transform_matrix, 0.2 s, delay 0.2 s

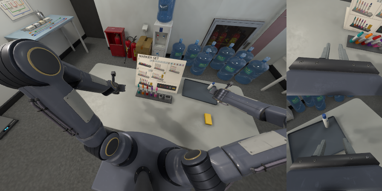R 615 -443 133, 66 -33 -68, -45 -89 0, 52. L 453 295 184, 65 7 -76, 12 -99 1, 25. Base. Head 14 56. Camera 42 16 760, 54 14 -83, 24 -97 0
right matrix: 0.608 -0.449 0.655 0.615 -0.303 -0.894 -0.331 -0.443 0.734 0.002 -0.679 0.133; gripper: 0.052
left matrix: 0.754 0.116 0.647 0.453 0.094 -0.993 0.069 0.295 0.650 0.009 -0.760 0.184; gripper: 0.025
base: 0.000 0.000 0.000
head: 0.245 0.977

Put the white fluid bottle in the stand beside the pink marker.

right matrix: 0.540 -0.487 0.687 0.711 -0.303 -0.874 -0.381 -0.451 0.785 -0.002 -0.619 0.103
left matrix: 0.742 0.274 0.612 0.414 0.214 -0.962 0.171 0.388 0.636 0.005 -0.772 0.195
head: 0.243 0.977
